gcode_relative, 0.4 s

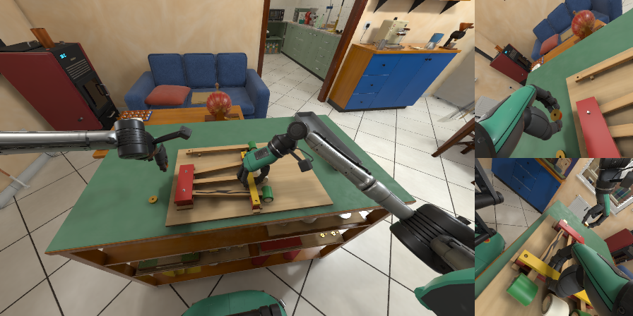R 454 -114 53, 0 5 -100, -1 100 5, 18, tips 15 31 124, 24 64 125, 6 64 125, -10 43 56, -22 42 51. L 527 170 100, 4 1 -100, -96 -29 -4, 20, tips 15 -30 124, 24 -65 125, 7 -65 125, -10 -43 56, -22 -42 51. Base. Head -8 37. Camera 146 -12 485, 70 -11 -71, -14 -99 2

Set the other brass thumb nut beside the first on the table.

T1 G91 G1 X0.0 Y0.0 Z0.0 A0.0 B0.0 C0.0 S3.0
T2 G91 G1 X-3.6 Y28.2 Z-22.2 A0.3 B0.5 C-36.3 S4.2
